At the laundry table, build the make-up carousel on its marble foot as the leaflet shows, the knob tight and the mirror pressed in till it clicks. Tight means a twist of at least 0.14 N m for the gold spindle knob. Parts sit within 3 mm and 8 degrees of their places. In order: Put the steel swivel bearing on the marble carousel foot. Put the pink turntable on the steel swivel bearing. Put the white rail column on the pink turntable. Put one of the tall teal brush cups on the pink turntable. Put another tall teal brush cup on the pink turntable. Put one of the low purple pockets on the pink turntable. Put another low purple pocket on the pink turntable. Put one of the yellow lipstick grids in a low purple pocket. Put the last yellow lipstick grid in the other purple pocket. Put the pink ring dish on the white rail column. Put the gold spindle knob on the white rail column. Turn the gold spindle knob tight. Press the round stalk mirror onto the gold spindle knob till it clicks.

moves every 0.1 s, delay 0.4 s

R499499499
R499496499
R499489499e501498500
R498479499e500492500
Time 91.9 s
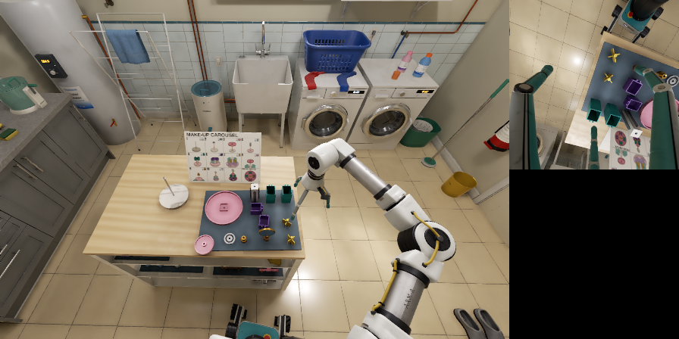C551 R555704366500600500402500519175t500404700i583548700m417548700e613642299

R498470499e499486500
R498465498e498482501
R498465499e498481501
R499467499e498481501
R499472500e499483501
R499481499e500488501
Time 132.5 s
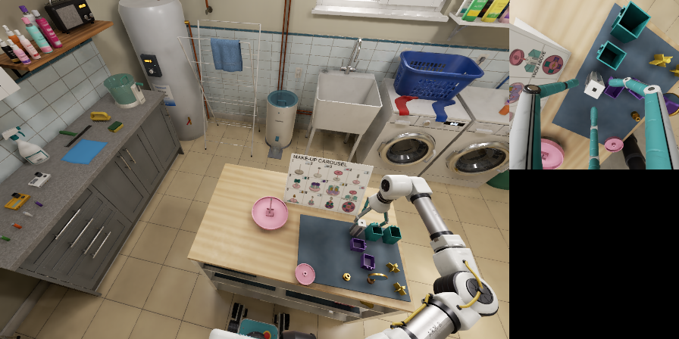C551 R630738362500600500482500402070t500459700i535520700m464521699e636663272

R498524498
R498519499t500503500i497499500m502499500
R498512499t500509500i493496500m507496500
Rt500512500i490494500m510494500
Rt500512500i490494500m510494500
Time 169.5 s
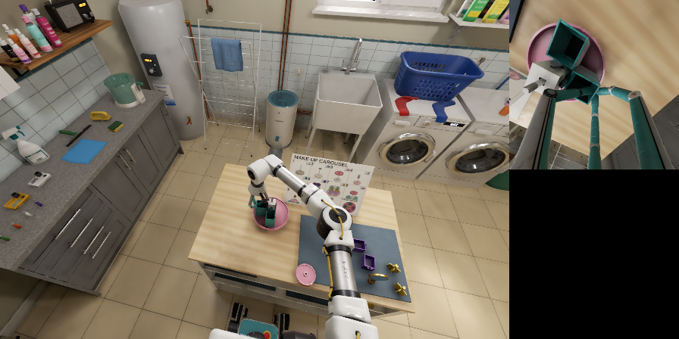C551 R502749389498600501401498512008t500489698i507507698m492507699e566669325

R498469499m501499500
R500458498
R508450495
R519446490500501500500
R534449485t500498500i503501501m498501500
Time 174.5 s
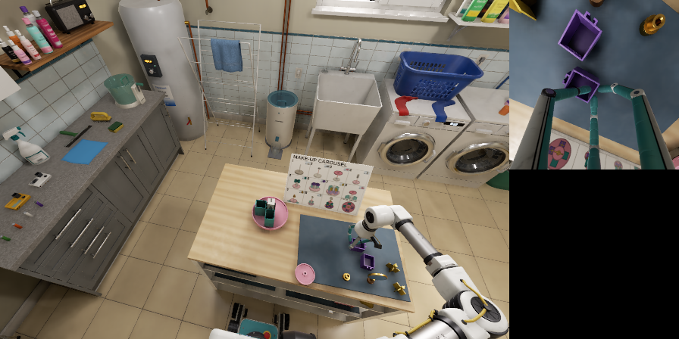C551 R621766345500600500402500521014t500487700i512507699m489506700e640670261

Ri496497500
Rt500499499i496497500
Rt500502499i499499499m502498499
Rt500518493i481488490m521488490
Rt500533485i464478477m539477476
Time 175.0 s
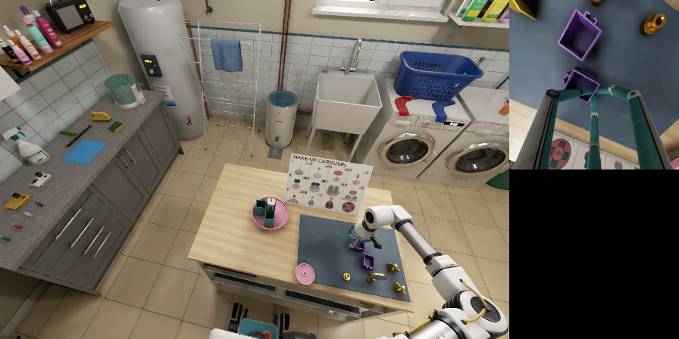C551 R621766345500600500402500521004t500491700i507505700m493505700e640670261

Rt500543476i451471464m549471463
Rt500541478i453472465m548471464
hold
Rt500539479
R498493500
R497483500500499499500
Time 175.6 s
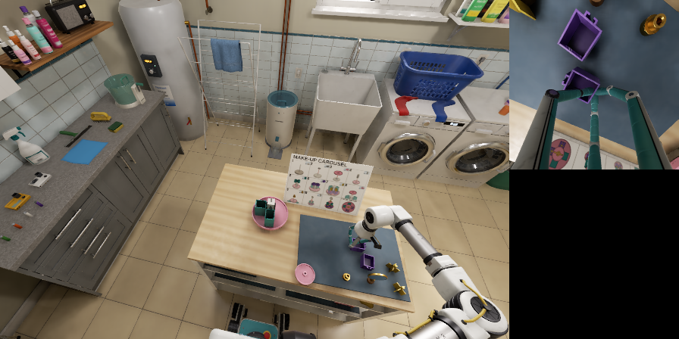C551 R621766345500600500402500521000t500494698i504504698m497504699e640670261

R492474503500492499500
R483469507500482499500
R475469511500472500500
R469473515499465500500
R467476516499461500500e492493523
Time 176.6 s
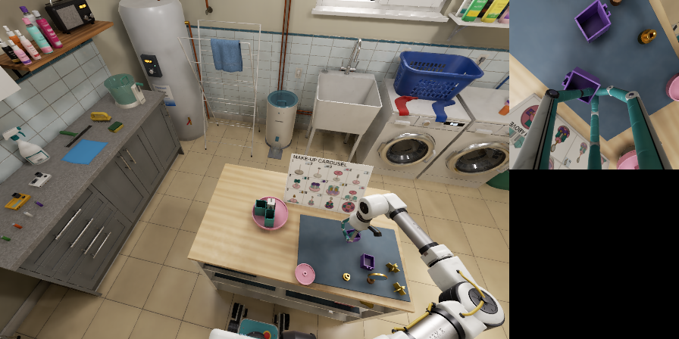C551 R610752351500600499403500474000t500495698i503504698m497504699e638666268

R465485517500460500500
R465485517499460500500
R466485517499460499500
R465485516499459499500
R465485516500459499500
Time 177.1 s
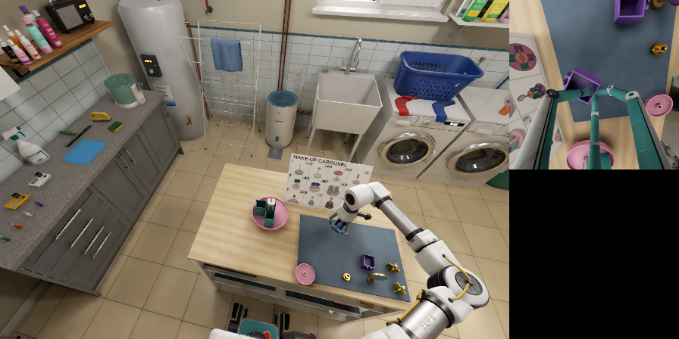C551 R598747357501600500428501431000t500495698i503504698m497504699e634664276

R465485516500459500500e483493524
R466485516500460500500
R466485516499460500500
R466485516499460500500
R465484517499460500500
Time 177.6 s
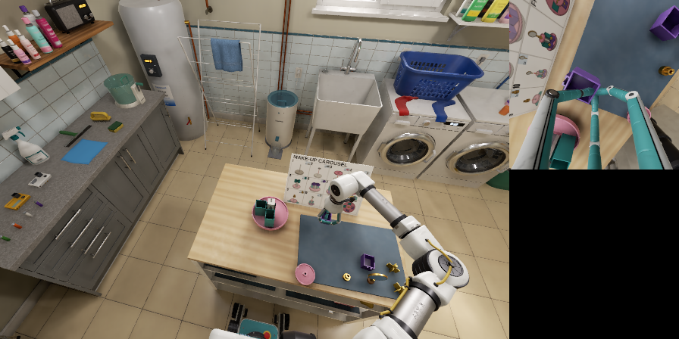C551 R584742364502600499477500403000t500495698i503504698m497504699e628663287

R465485517500460500500
R465485516500460500500
R465485516499460499500
R465485516499460499500
R465486517499460499500
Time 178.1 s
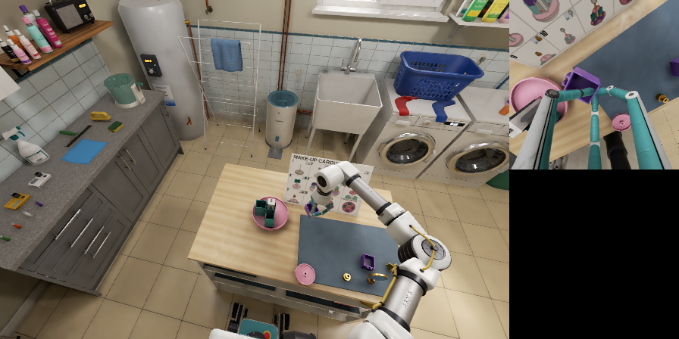C551 R570736371502600499537499407000t500495698i503504698m497504699e618660299

R465487516499460500500
R466488515499460500500
R467490515499461500500
R471494514499465500500
R476499511500473500500
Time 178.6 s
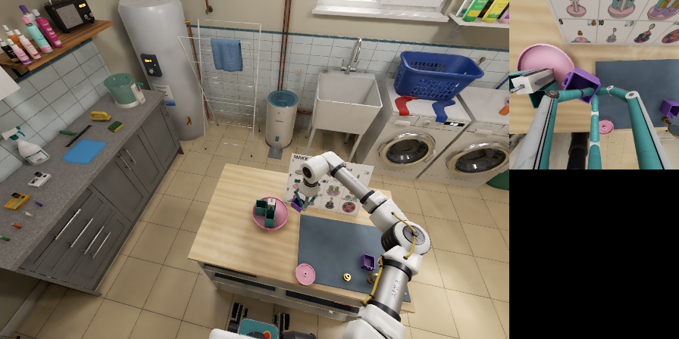C551 R558731378503600499577497437000t500495698i503504698m497504699e610658306

R484502507500482500500
R491502503500490500500
hold
hold
hold
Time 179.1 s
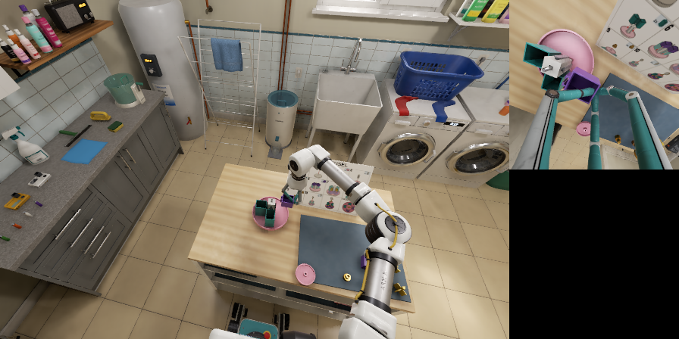C551 R546729384504600499598496482000t500495698i503504698m497504699e599656314

hold
R494503499501500499500
R489508499501501499500
R487511499
R489511499500501499500
R493509499
R494508499
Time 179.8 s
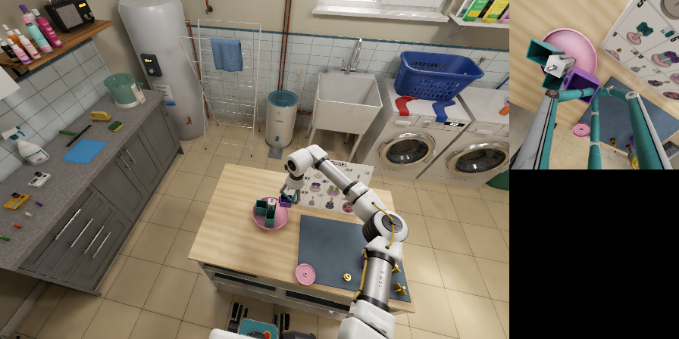C551 R545730384504600500599496486000t500495698i503504698m497504699e597657315

R496508499
R497509499
R498510500
R499509499
R499506499
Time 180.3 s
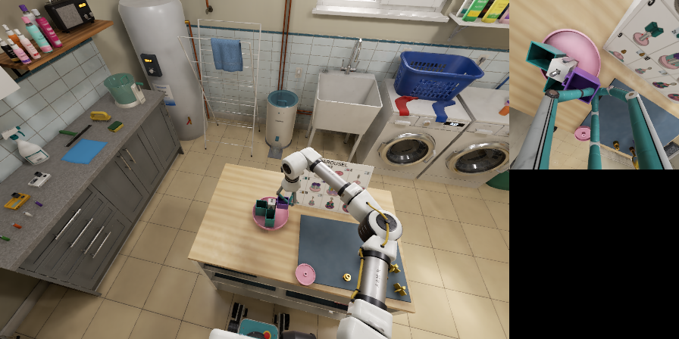C551 R542734384505600500599495485000t500495698i503504698m497504699e596659316

hold
hold
hold
R498499499
hold
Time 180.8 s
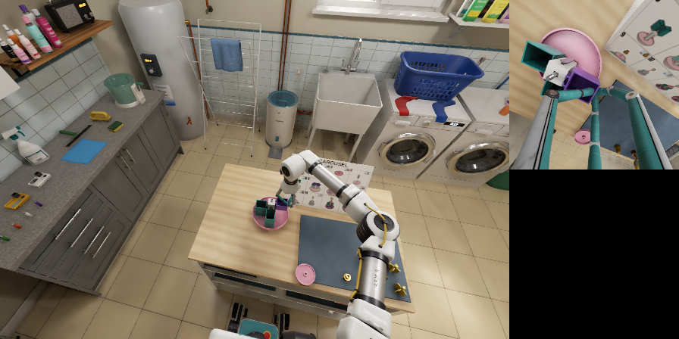C551 R542738384505600500599495485000t500495698i503504698m497504699e595661316

hold
R498499499
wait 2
R499509499t500532484i460475474m541474473
R500520498500500502500t500525489i469480482m532479481
R502530498501500506500t500519492i476484487m525484486
R504534499502500510500t500516494i480487490m521486489
R504535498502500513500t500514495i483489492m518488491
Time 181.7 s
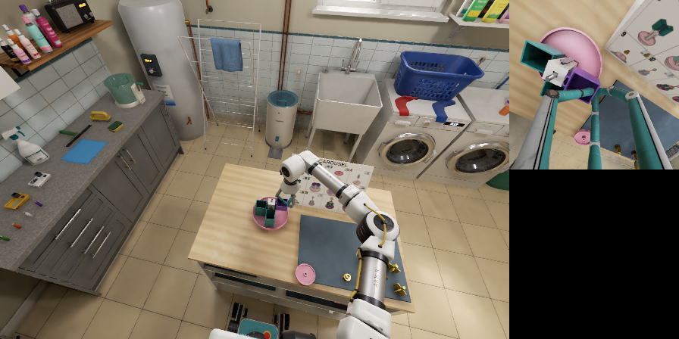C551 R542738384505600500599495485000t500495698i503504698m497504699e595661316

R504534498502500514500t500512496i485490493m515489492
R503529498502500511500t500511496i487491494m514490493
R502523499502500507500t500511496i488492494m513491494
R500516499501500504500t500510497i489493495m512492495
R499513499i490493495m511492495
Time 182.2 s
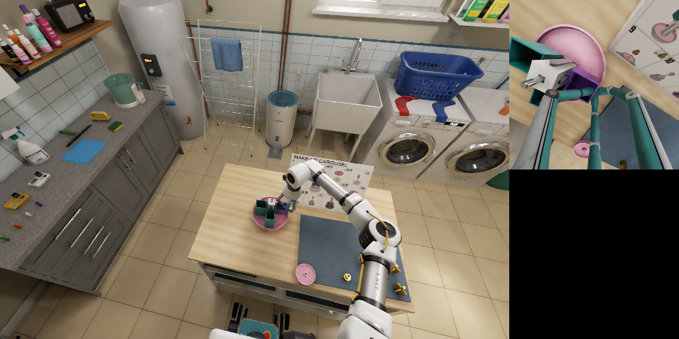C551 R542751384494600501599506485000t500493699i504504699m496504699e599668313

Rt500510497i490493496
Rm510493495
R498501499t500509497
Ri491494496
hold
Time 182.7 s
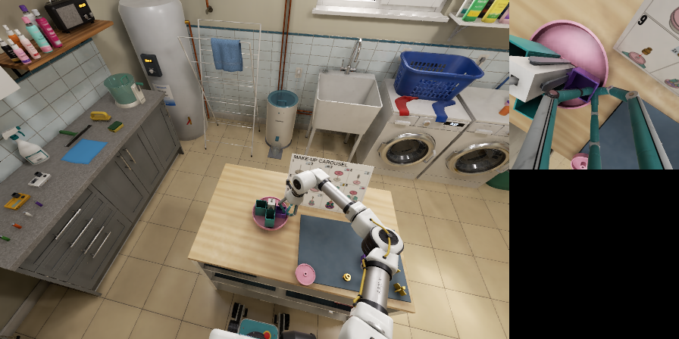C551 R542759384485599502598515485000t500492699i504503699m496504699e603676309

hold
R499500499t500505498i495497498m505496498
R499499499t500499500i500500501m500500501
Ri501500500m499500500
Rt500499500i502501500m499501500
Rt500498500i502501499m498501499
Rt500498500i502501500
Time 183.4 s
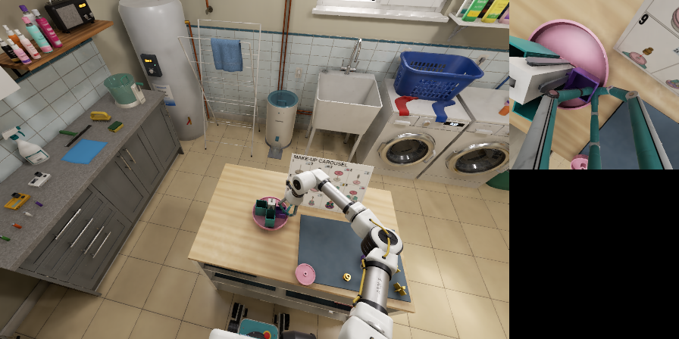C551 R542760384485599503598515485001t500492699i505504699m496504699e603676310

Rt500496500i503502500m497502500
Rt500498500i503502500m496502500
Ri503501500m496501500
hold
hold
Ri501500500
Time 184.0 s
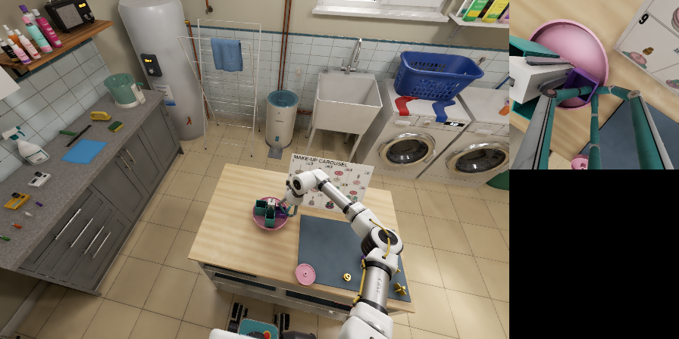C551 R542760384485599502598515485008t500488700i508506699m493506699e603676309

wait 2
R501488499
R503478498
R507472496501498499500
R513473492501494499500
R526479483501488498500
R541484475502482498500t500497500i503502500m497502500e534487476
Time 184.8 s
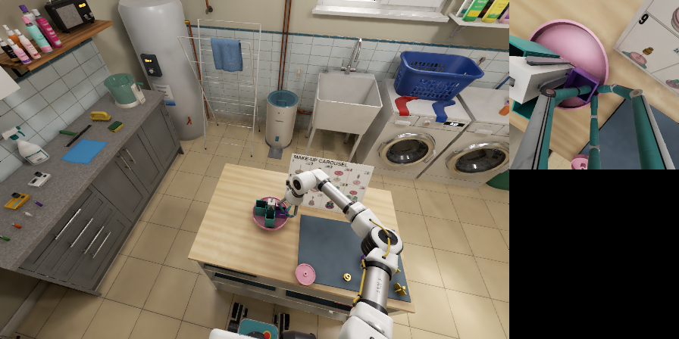C551 R542760384485599502598515485014t500486700i511507699m489507699e603676309

R552490468502478497500t500495500i505503500m495503500
R558494465502475497500
R560498463502474497500
R560499464502474497500
R560501463502474496500
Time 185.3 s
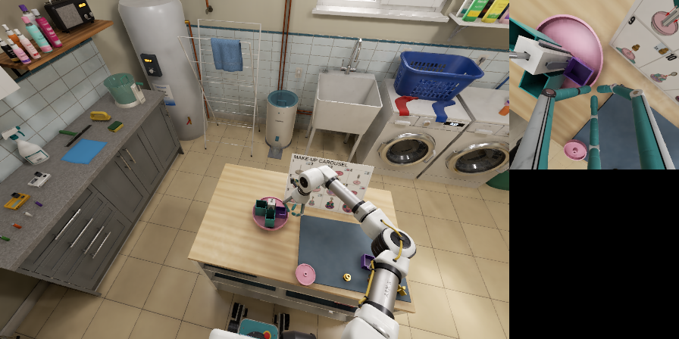C551 R550750380487599503599513496015t500486700i512507699m488507699e610671305

R560502463501474496500
R560503463501473496500
R560503463501473496500
R560503463501473497500
R560502463500474497500
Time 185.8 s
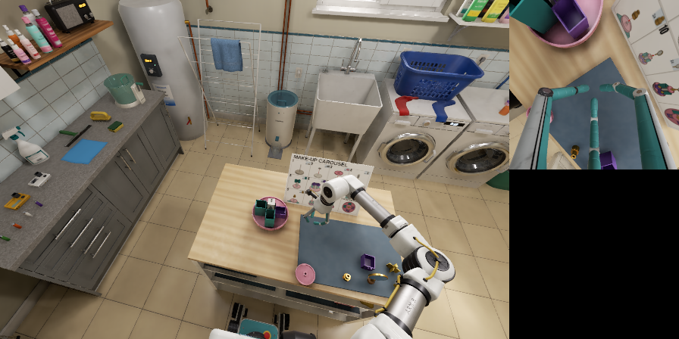C551 R576750365491600503594508534025t500481700i516509699m484509699e629668285

R560503463500474497500
R560503464500474496500
R560504464500473496500
R560504464500473496500
R559506464500474497500e510494460
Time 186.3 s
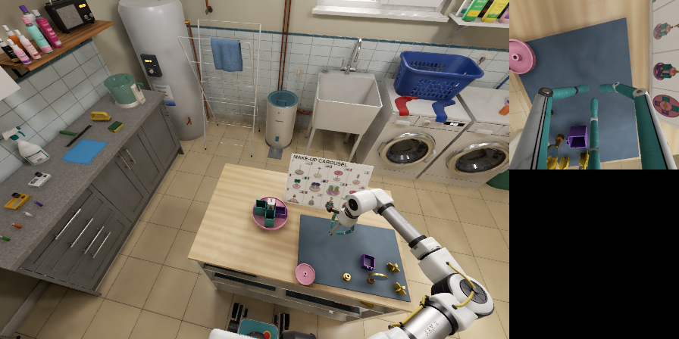C551 R599751352494600502577503563025t500481700i516509699m484509699e638667269

R555508466500476497500e508494463
R544510472500480498500
R532511479499485498500
R518508488
hold
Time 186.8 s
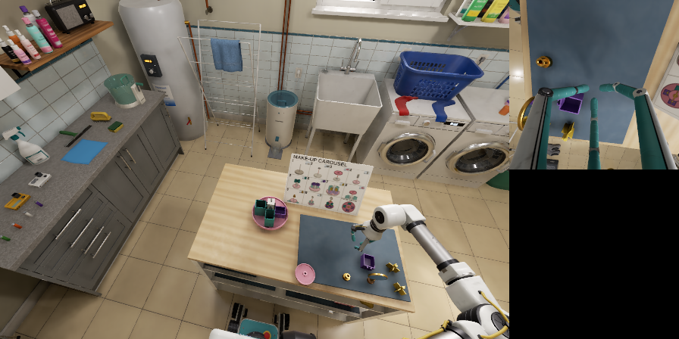C551 R626754336498600501546500589025t500481700i516509699m484509699e644664248

hold
hold
hold
R498508499
R497517498
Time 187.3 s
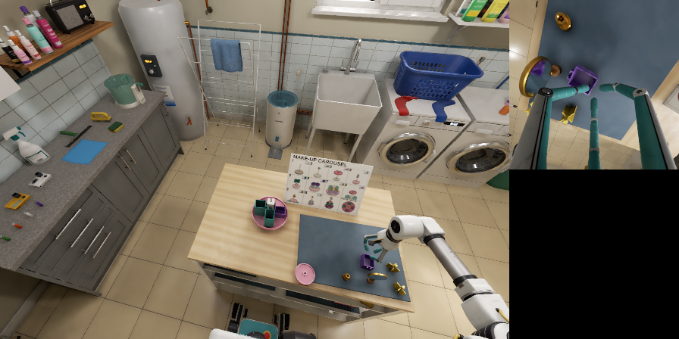C551 R636757330500600500531500595025t500481700i516509699m484509699e644664244

R497523498
R498521499501500500500t500503500i498499500m502499500
R498514499t500505500i496498500m504498500
R498507499t500505500
R498502499t500505500i497498500m504498500
Rt500505500i497498500m503498500
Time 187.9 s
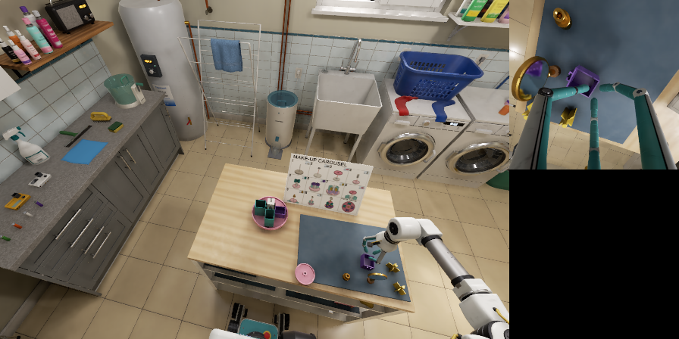C551 R636763330500600500531500595024t500482700i516509699m484509699e644666245

Rt500505500i497498500m503498500
Rt500505500i497498500m503498500
Rt500505500i497498500m504498500
Rt500500499i496498500m504498500
Rt500500499i496497500m499500500
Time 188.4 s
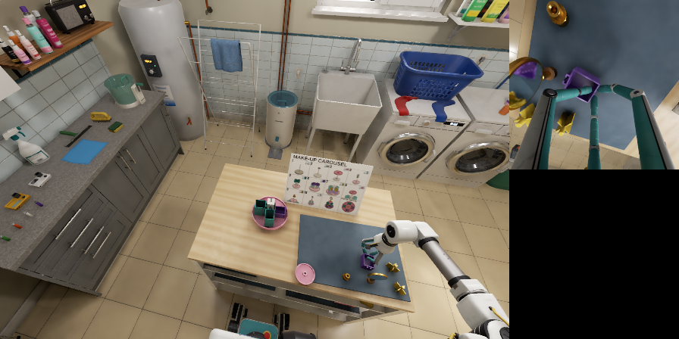C551 R636766330500600500531500595012t500489700i512507699m489507699e644666245

Rt500510496i491494496m508494496
Rt500527489i474484486m528483485
Rt500540480i458475471m544474471
Rt500542477i455471466m545471467
Rm544470468
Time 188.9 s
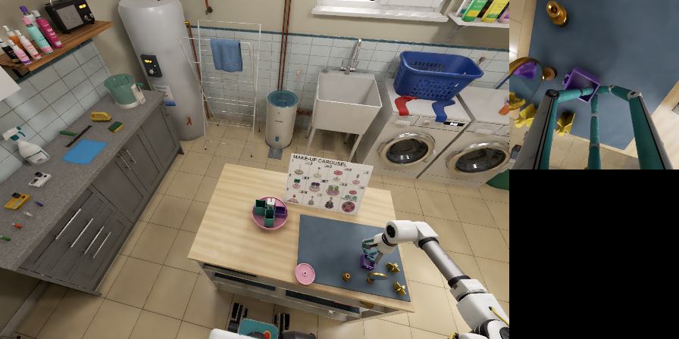C551 R636766330500600500531500595005t500491700i508505700m492505700e644666245

Ri456471467m544471467
hold
R498493500
R497483501
R488473508
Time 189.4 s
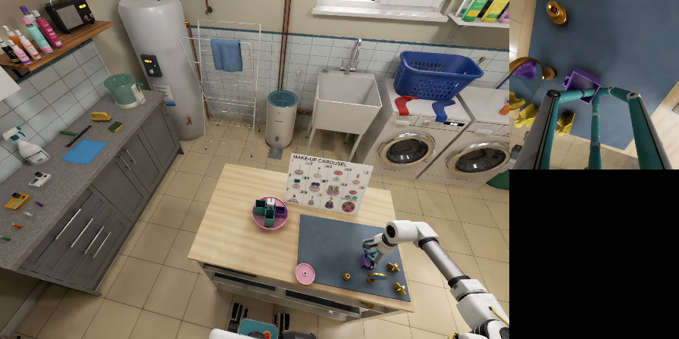C551 R636766330500600500531500595000t500496698i504505698m497505698e644666245

R476467517500499500500
R462466529500498500500
R453468537
R447471541500497500500e490496544
R445474542500497500500
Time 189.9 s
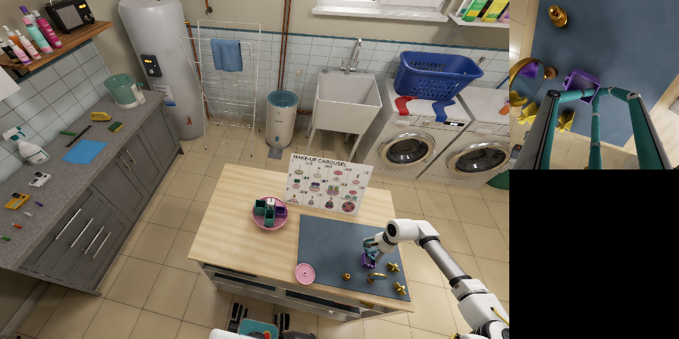C551 R635762330500600501531499595000t500496698i504505698m497506697e644665244

R445475542500497500500
R444477543500497500500t500539478
R444478543501497500500
R444478543501497500500
R444479543501497500500
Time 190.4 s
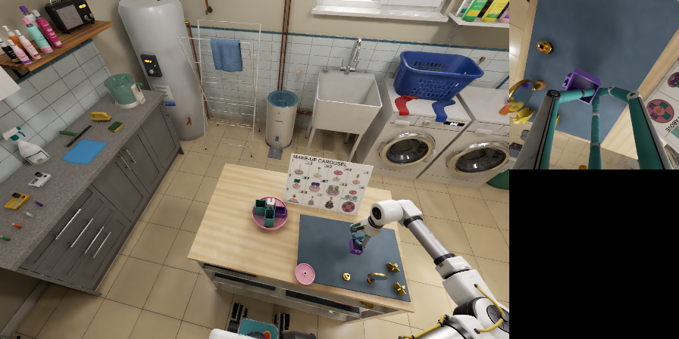C551 R618750344500600501528499596000t500496698i504505698m497506697e641664259

R444478543501497500500
R444478543
R444478543501497500500
R444479543501497500500
R444479543501497499500
